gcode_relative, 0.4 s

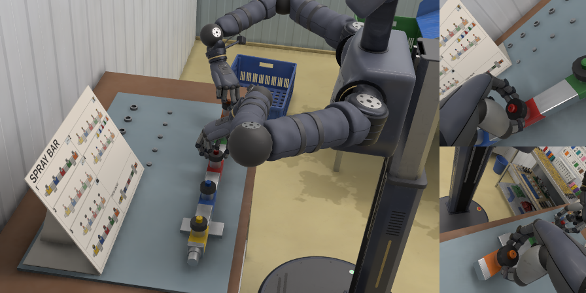R 440 -148 103, 0 0 -100, -62 78 0, 35, tips 14 19 124, 24 70 125, 6 69 125, -10 40 63, -21 39 57. L 432 134 103, 0 0 -100, -100 -7 0, 35, tips 16 -21 124, 24 -70 125, 6 -71 125, -10 -40 63, -21 -40 56. Camera 244 1467 1063, 11 -81 -57, -98 -17 5

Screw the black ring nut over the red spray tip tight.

T1 G91 G1 X1.7 Y-0.6 Z-0.9 A-0.2 B-0.3 C-39.2 S19.7
T1 M100 (thumb) 0.5 0.9 0.5
T1 M100 (index) -0.8 -1.3 -0.3
T1 M100 (middle) -0.1 -2.5 -0.5
T1 M100 (ring) 0.1 -0.1 -4.1
T1 M100 (little) 0.0 1.0 -1.8
T2 G91 G1 X-1.4 Y-0.9 Z-1.5 A0.0 B0.2 C-39.5 S20.0
T2 M100 (ring) 0.1 0.0 -2.9
T2 M100 (little) -0.6 0.2 -1.7
